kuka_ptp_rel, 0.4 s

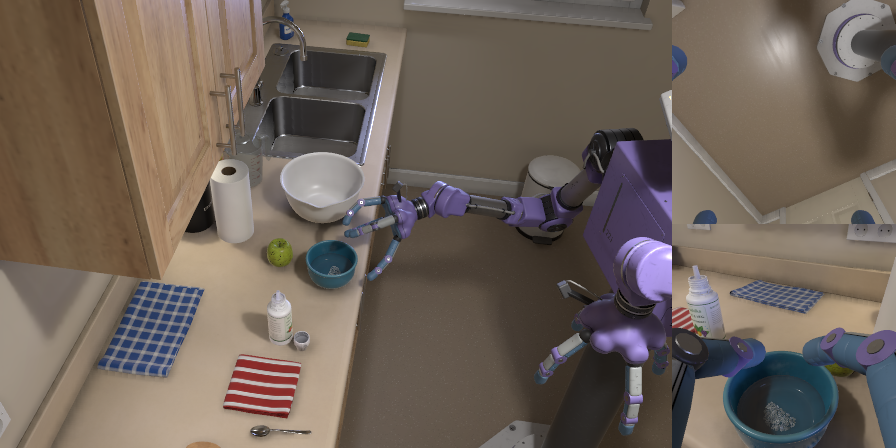R joints -1 24 117 41 -40 142, 692 -286 147, 95 24 -19, 4 -72 -69, 142, tips 0 -35 179, 35 0 179, 0 127 170, -127 0 170. L joints 24 135 129 -72 102 -96, 328 364 384, 0 0 -100, 0 -100 0, 195, tips 0 110 179, 110 0 179, 0 -110 179, -110 0 179. Camera 888 1013 1376, -8 -73 -67, -99 10 2

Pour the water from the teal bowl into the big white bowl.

R: PTP_REL {A1 7.41, A2 -8.30, A3 -9.26, A4 1.75, A5 -1.21, A6 -9.76}
R: GRIP(142.4)
